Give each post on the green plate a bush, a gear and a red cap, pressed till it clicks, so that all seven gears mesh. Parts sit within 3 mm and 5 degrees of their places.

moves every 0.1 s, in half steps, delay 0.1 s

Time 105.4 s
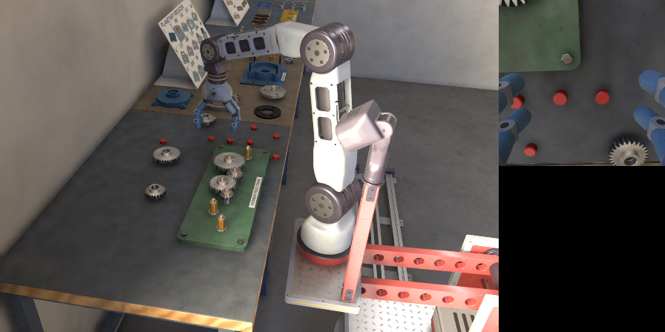C534 R481681592500600499402500520100t518442647i518558647m482558647r482442647e553596531

R469502606502512500500
R469506606500512500500
R470512601500512502500
R473522593502510502500
R477532578502508500500
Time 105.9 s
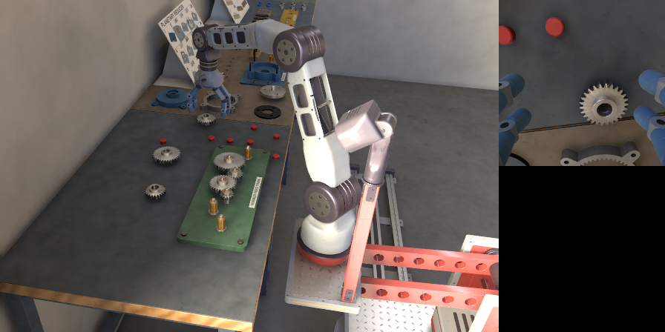C534 R473683620500600499405500531100t518442647i518558647m482558647r482442647e537604551

R485536553
R492532527502504500500
R496518511502502502500
hold
hold
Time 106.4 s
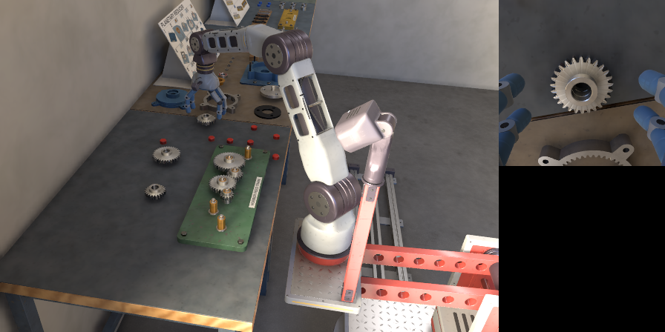C534 R470690630500600500406500535100t518442647i518558647m482558647r482442647e531610561

hold
R500520500t500503500i500496500m500496500r500504500
R500538500500502500500t500506500i500493500m500493500r500507500
R500540500t500509500i500490500m500490500r500510500
R500528500t500510500i500489500m500489500r500511500
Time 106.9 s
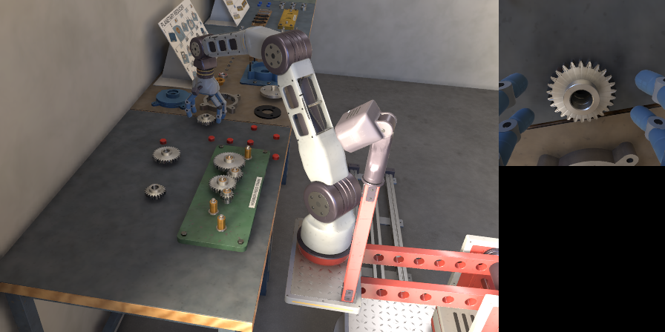C534 R470696630500600500407500536092t518446647i518554646m482554646r482446647e530610561

R500516500i500488500m500488500r500511500
Rt500505500i500488500m500488500r500512500
Rt500505500i500488500m500488500r500512500
R500500500t500506500i500488500m500488500r500512500
Rt500507500i500495500m500495500r500505500
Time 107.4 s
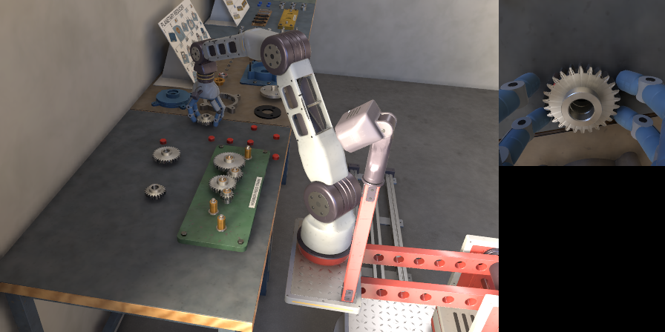C534 R470699630500600500407500536064t518457647i518537647m482537647r482463647e530611562

Rt500508500i500501500m500501500r500499500
Rt500510500
Rt500505499i500491498m500491498r500509498
Rt500514497i500472493m500472493r500527494
Rt500524492i500457484m500457484r500540486
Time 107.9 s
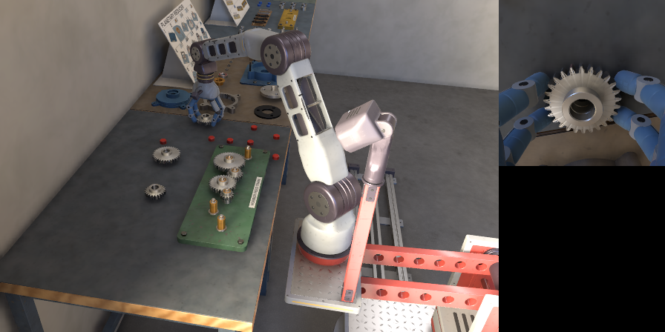C534 R470699630500600500407500536055t518464647i518536646m482536646r482464646e530611562

R502496498t500529491i500456482m500456482r500543484
R503474493500502500500r500543483
R510450486500504500500i500458483
R527436466500508500500
R544436443500512500500
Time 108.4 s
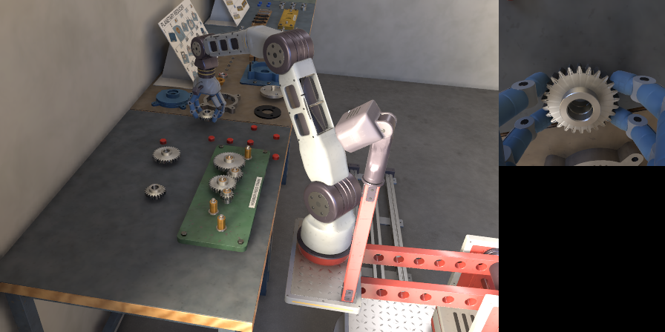C534 R471692628500600500407500538051t519465646i518532646m482532646r482465646e531609560

R554444427500516500500
R559460421500518500500
R563472416500520500500
R565480416498520498500
R565488416498518498500
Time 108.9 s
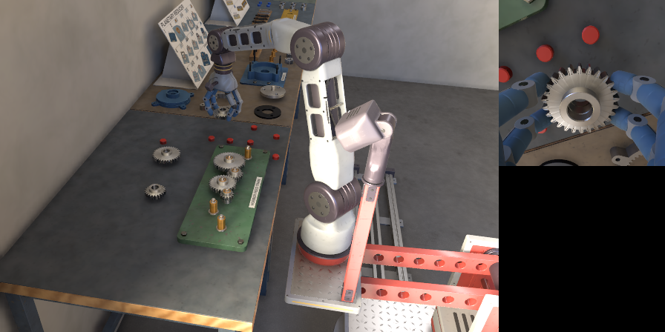C534 R487681607499600501415499552051t519465646i518532646m482532646r482465646e548599541

R566492414500518500500
R566494414500518500500
R564496414498518498500
R559498421498516498500
R552498430500512500500
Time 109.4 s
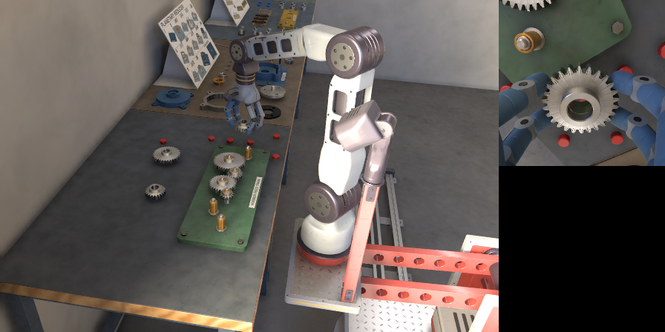C534 R505680584500600500425500566051t519465646i518532646m482532646r482465646e567594520

R541500448500508500500
R527502466
R512502484498502498500
R503500495
hold
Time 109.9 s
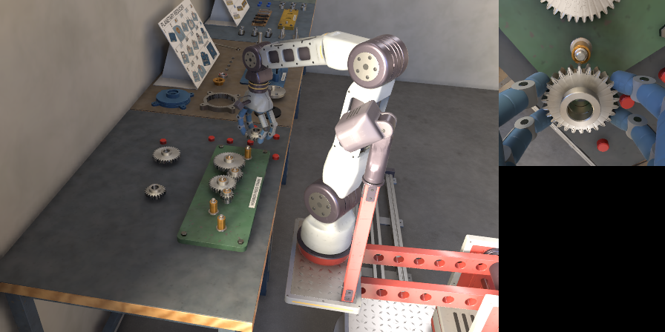C534 R513681573500600500429500570051t519465646i518532646m482532646r482465646e578595509

hold
R479504479
R460510461
R467514468
R486514488
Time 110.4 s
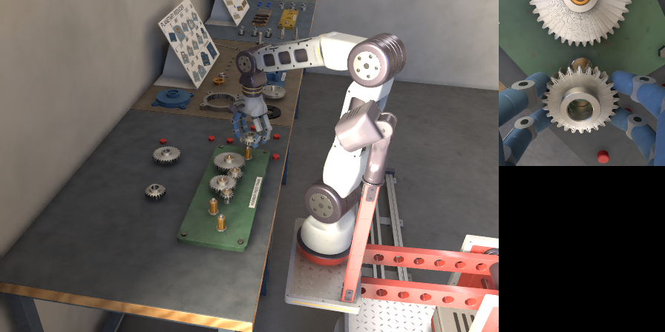C534 R508683568500600500428500570051t519465646i518532646m482532646r482465646e578595511

R497516496
R500518500
R500514500
R500510500
R500506500
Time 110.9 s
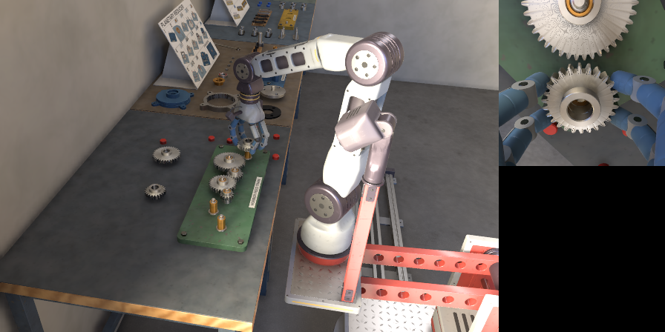C534 R507687568500600500429500570051t519465646i518532646m482532646r482465646e577595512

hold
hold
hold
R500508500
R500520500
R500524500
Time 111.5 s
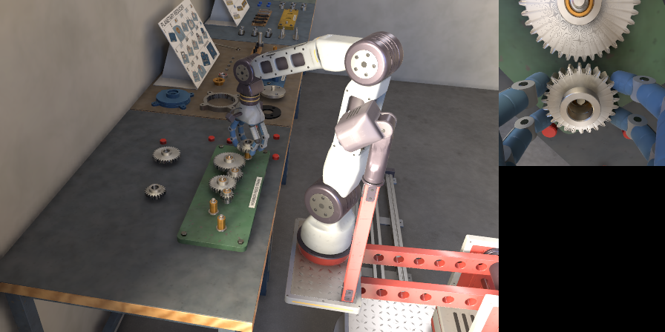C534 R507689568500600500429500570051t519465646i518532646m482532646r482465646e576595512

R500520500
R502514500
R500506500
R500502500
hold
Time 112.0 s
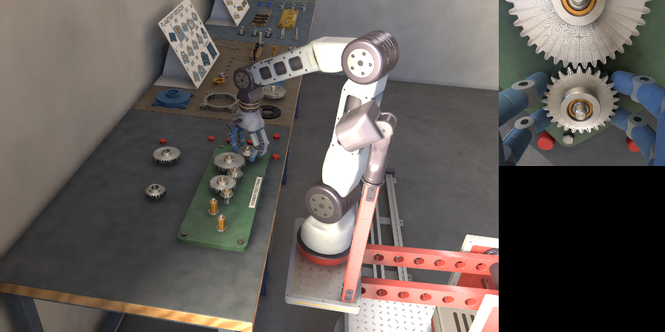C534 R507694568500600500429500570051t519465646i518532646m482532646r482465646e575595514

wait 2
R500500500t500515496i500478494m500477494r500523494
Rt500501500i500499500m500499500r500501500
R500498500500498500500t500499500i500501500m500501500r500499500
hold
Rt499500500
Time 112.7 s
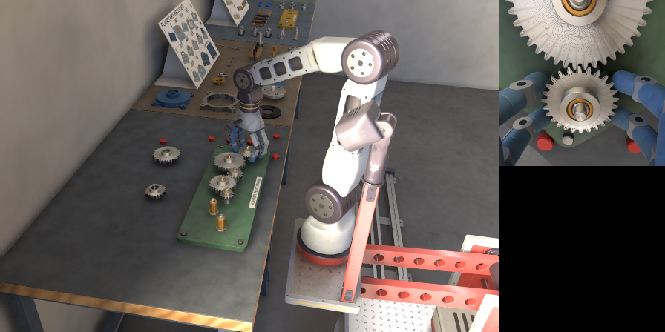C534 R507694568500600500428500569056t519463647i518535646m482534646r482462646e575595514

Rt500499500i500501500m500501500r500501500
R500498500t500496500i500504500m500504500r500496500
R500494500t500492500i500511500m500511500r500492500
R500474500t500488500i500515500m500515500r500487500
R494454501500502500500t500489500i500513500m500513500r500488500
R468446501500500500500t500490500i500511500m500511500r500489500
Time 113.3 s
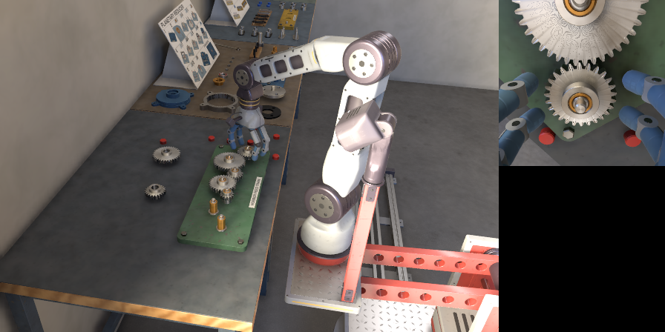C534 R507690568500600500428500569078t519452647i518547647m482546647r482453647e575595513

R437450501500496500500t500491500i500510500m500510500r500490500
R413468501500494500500t500490500i500511500m500511500r500489500
R401488500500492500500t500489500i500511500m500511500r500489500
R395500501500492500500t500493500r500493500
R393500501500492502500r500497500
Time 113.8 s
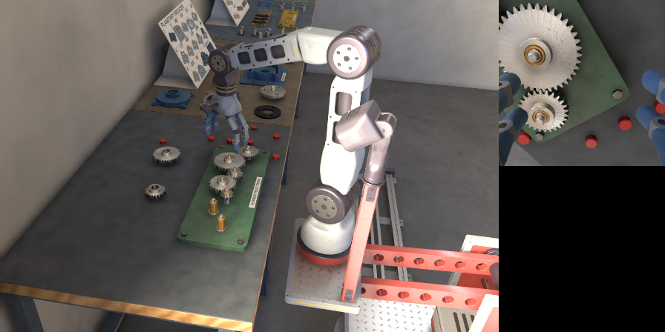C534 R486681568501600500425500566110t519436647i518563647m482563647r482437647e567594520

R393500501500492502500
R393502501500492500500
R393508503498492500500
R397514503498492502500
R409524501500492502500
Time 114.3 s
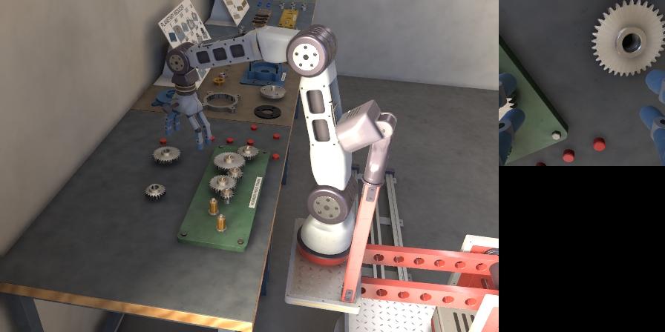C534 R457682568501600500420501560114t519435647i518565647m482565647r482435647e543598530

R423534501500494502500
R449536499500496502500
R474532500
R490518499
hold
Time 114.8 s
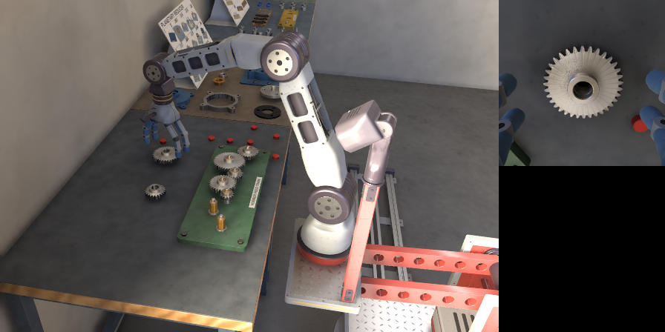C534 R442690568500600500418500557114t519435647i518565647m482565647r482435647e527604535

hold
hold
R500520502t500504500i500497500m500497500r500503500
R501538504t500508500i500493500m500493500r500507500
R500538502t500510500i500490500m500490500r500510500
R502526500t500509500i500489500m500489500r500511500
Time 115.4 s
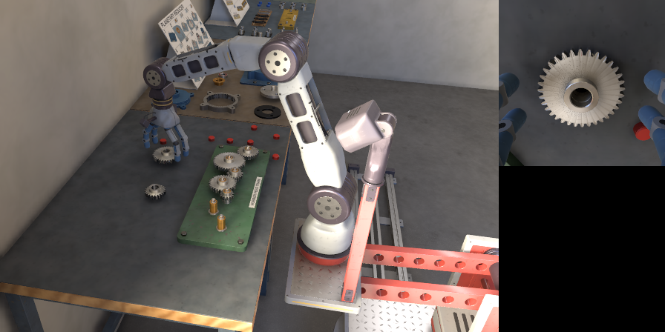C534 R442695569500600500418500557107t519438647i518562647m482562647r482438647e526604536

R500516500t500507500i500489500m500489500r500511500
Rt500505500i500489500m500489500r500511500
R500502500t500505500i500489500m500489500r500511500
Rt500506500i500495500m500495500r500501500
Rt500507500i500501500m500501500r500499500
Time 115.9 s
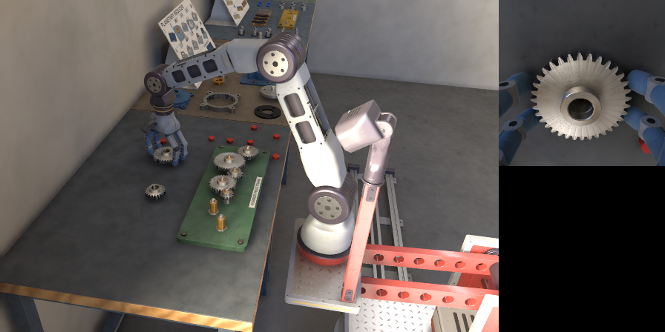C534 R442699569500600500418500557081t519450647i518547647m482547647r482452647e525605536

Rt500497500i500498500m500498500r500502500
Rt500508500i500480498m500481498r500521499
Rt500521498i500462493m500463493r500537494
Rt500531495i500454487m500454487r500548487
hold
R502496498
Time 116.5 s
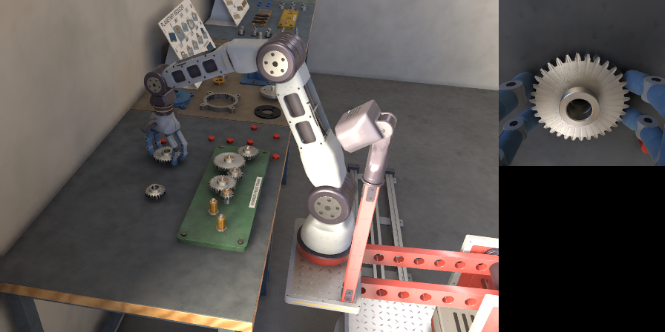C534 R442699569500600500418500557074t519453647i518543647m482543647r482453647e525605536

R503476495
R508452487500498500500
R519436465500494500500
R532432441500492500500
R544442425500490500500
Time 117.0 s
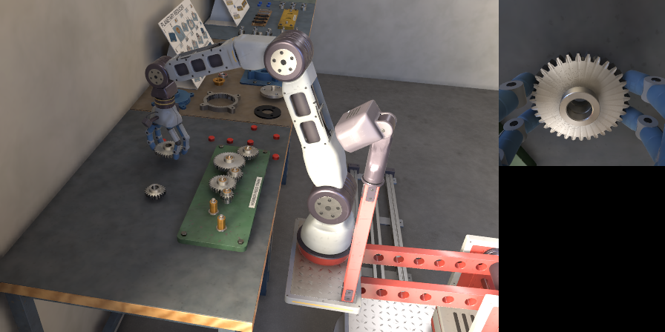C534 R445689563500600500416500555074t519453647i518543647m482543647r482453647e529602533

R548456416500488500500
R552470414500486500500
R552478412500486500500
R552486410498486498500
R554492409498488498500
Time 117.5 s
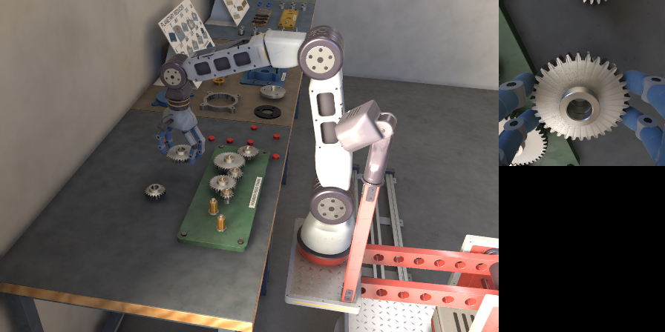C534 R459680540499600501410499544074t519453647i518543647m482543647r482453647e548596523

R554494409500488500500
R552496412500488500500
R547496418498490498500
R542498429498492498500
R532500445
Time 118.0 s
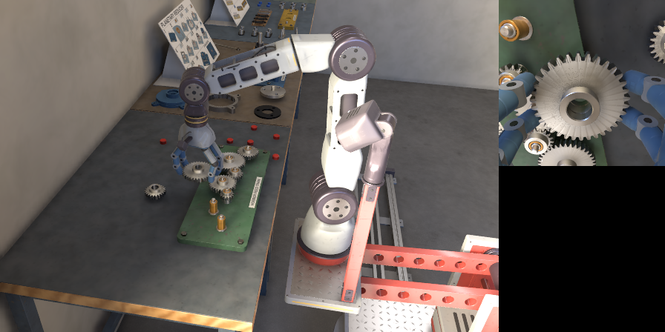C534 R473680517500600500406500535074t519453647i518543647m482543647r482453647e563594519

R521502463500496500500
R510502482
hold
hold
R509498480
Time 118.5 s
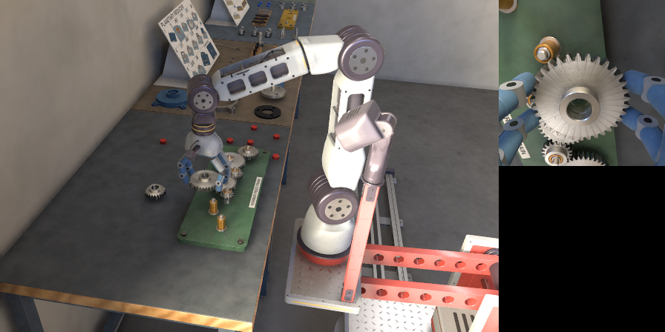C534 R477681510500600501405500532074t519453647i518543647m482543647r482453647e568594519

R522502458498502500500
R527502450
R525504452
R517506467
R508510487
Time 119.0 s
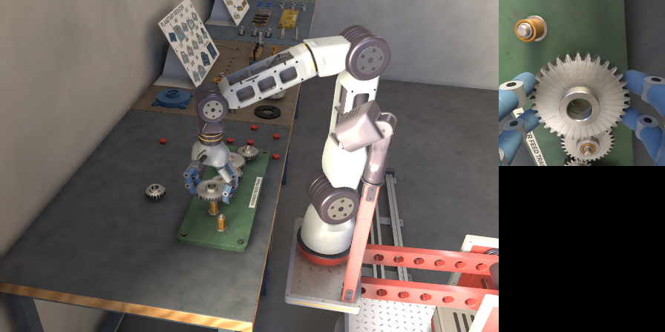C534 R482682499499600500406500533074t519453647i518543647m482543647r482453647e571594520

R502514498
R500514500
R500512500
R500510500
hold
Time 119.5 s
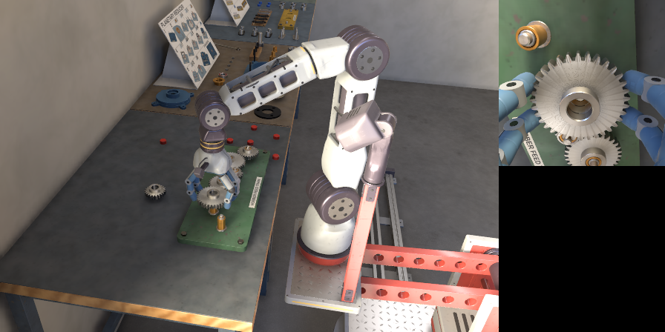C534 R483687498500600500406500533074t519453647i518543647m482543647r482453647e570594520

R500500500
hold
hold
R500508500
R500520500
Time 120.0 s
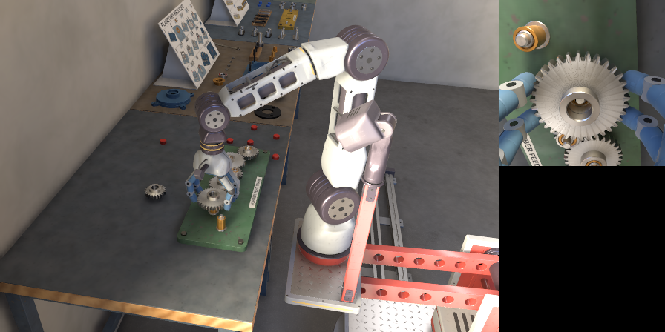C534 R483688498500600500406500533074t519453647i518543647m482543647r482453647e570594520

R500522500
R500518500
R500510500
R500506500
hold
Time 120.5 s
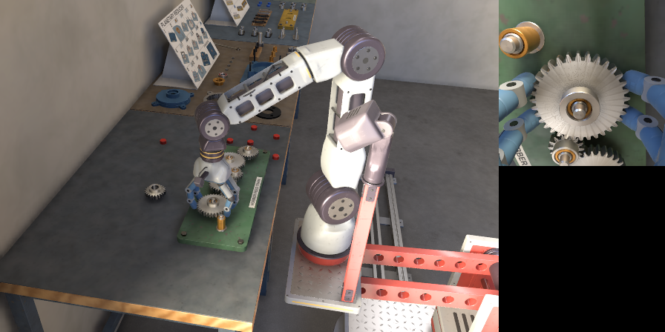C534 R483693498500600500406500533074t519453647i518543647m482543647r482453647e567594519

hold
hold
R500500500t500515499i500477497m500477497r500525497
R500500500500498500500t500501500i500500501m500500501r500500501
Rt500499500i500501500m500501500r500499500
hold
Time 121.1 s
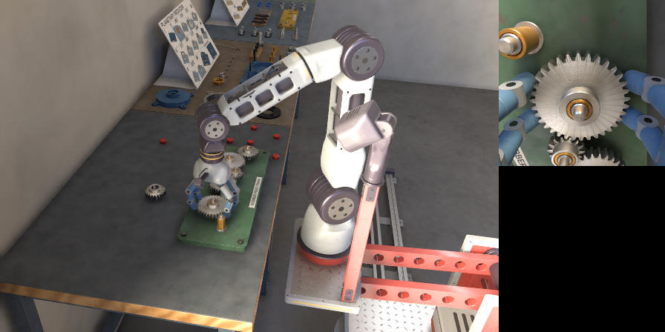C534 R483694498500600500405500533076t519452647i518544647m482544647r482452647e567594519

Rt500499500i500500499m500500499r500500499
hold
R500498502t500496500i500504500m500504500r500496500
R502492500t500494500i500508500m500508500r500494500
R502476500t500495500i500508500
R496460503t500499500i500504500m500504500r500499500
R475450512500498500500t500502500
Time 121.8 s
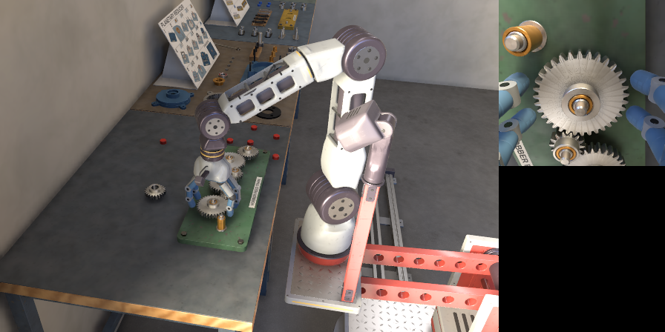C534 R483691498500600500405500532091t519445647i518552647m482552647r482446646e568594520

R455450523500492500500r500502500
R432466532500486500500
R417486540502484500500
R411500543502482500500
R411502543500480500500
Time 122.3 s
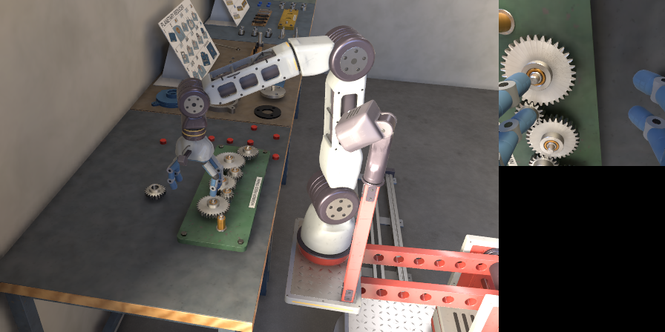C534 R469681505500600500403500524090t519447647i518553647m482553647r482447646e559595518

R413510543500480500500
R417518542500482502500
R429526537500484502500
R442530529500488500500
R460532520502492500500
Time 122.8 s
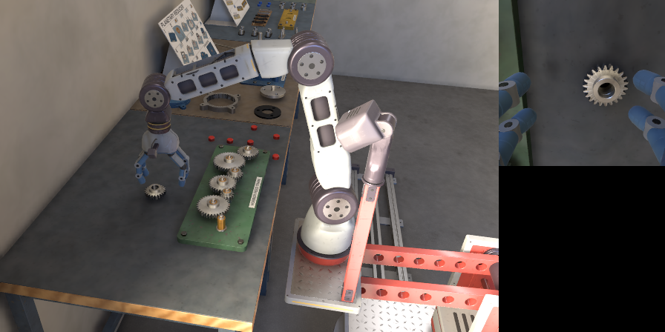C534 R447685516500600499400500507090t519447647i518553647m482553647r482447646e538599519

R479530511502496502500
R492518503500498502500
hold
hold
R500518500i500498500m500498500r500502500
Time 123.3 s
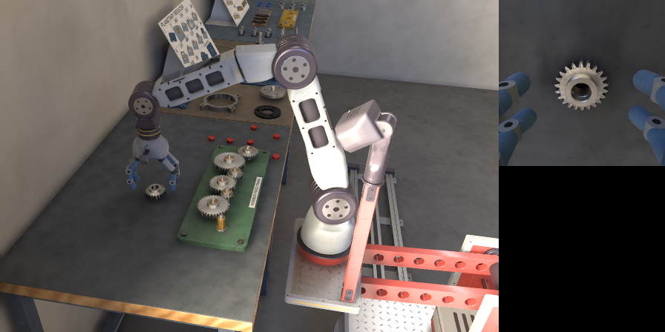C534 R441691519500600500400500502090t519447647i518553647m482553647r482447646e531601519

R500538502t500504500i500495500m500495500r500506500
R500540502t500508500i500491500m500491500r500509500
R502528500t500510500i500489500m500489500r500511500
R500514500t500509500i500489500m500488500r500512500
R500506500i500489500m500488500r500512500
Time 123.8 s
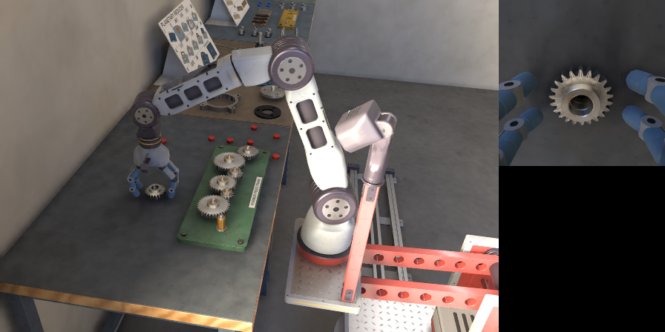C534 R441698520500600500400500502075t519454647i518546647m482545647r482455646e529602519

Rt500505500i500488500m500488500r500512500
Rt500505500i500488500m500488500r500512500
Rt500508500i500488500m500489500r500511500
Rt500510500i500495500m500495500r500499500
Rt500511500i500501500m500501500
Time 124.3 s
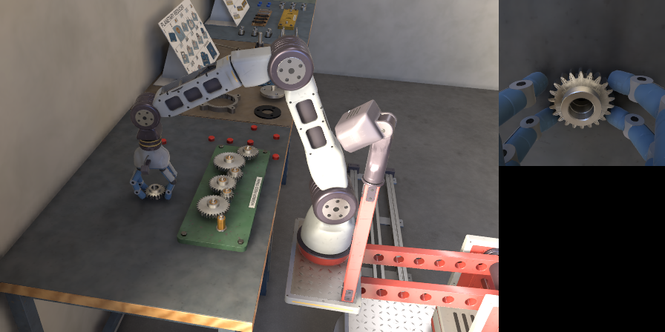C534 R441699520500600500400500502050t519464647i518530647m482529647r482470647e528602519

Rt500504499i500492498m500492498r500509498
Rt499514496i500474492m500474492r500527492
Rt499524491i500459482m500459482r500540483
R500496500t500528488i500457479m500457478r500544479
R504476497500498500500t500528489i500459480m500458479
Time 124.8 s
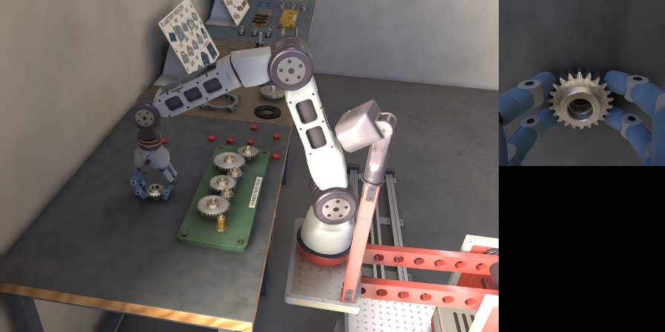C534 R441699520500600500400500502040t519470647i518527646m482527647r482471646e528602519

R511454490500496500500t500527489
R531442475500490500500m500459480r500542481
R551440460500484500500
R565444450500480500500
R571458443500478500500
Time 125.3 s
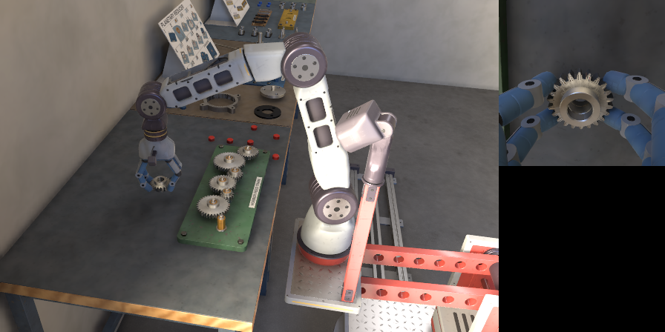C534 R447687515500600500400500495039t519471646i518526646m482526646r482471646e538599518

R576472440500476500500
R578480438500476500500
R580486438500478498500
R578492438500478498500
R571496443498482498500
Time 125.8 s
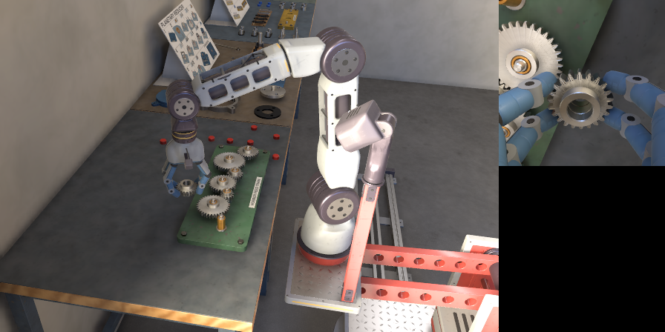C534 R468680498499600501403500474039t519471646i518526646m482526646r482471646e558595517

R562498451498486498500
R547500463500490500500
R531502475500494500500
R514502488
hold
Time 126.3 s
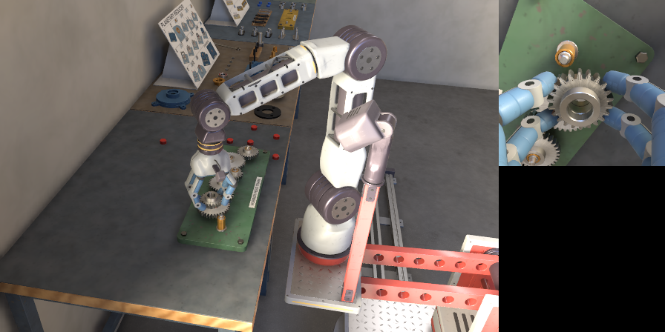C534 R483680487499600501407500462039t519471646i518526646m482526646r482471646e568594520

R500498500
hold
R504500497
R520506485500498500500
R534512473500496500500
R527516478
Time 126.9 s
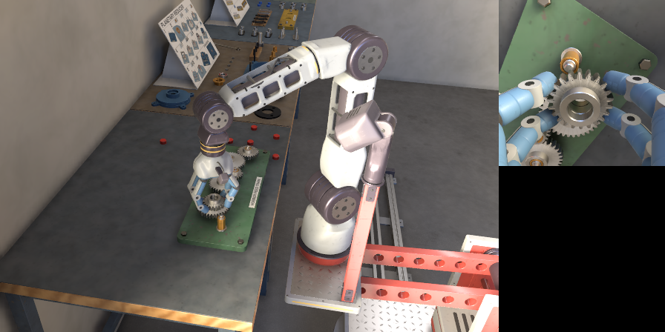C534 R485681485500600500408500462039t519471646i518526646m482526646r482471646e569594520

R513516490
R504518497
R500518498
R500516500
R500512500
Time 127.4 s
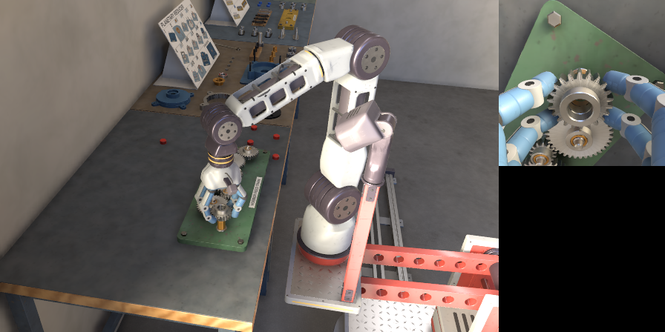C534 R489686482500600500408500461039t519471646i518526646m482526646r482471646e570594520

hold
R500500500
hold
hold
R500510500
R500522500
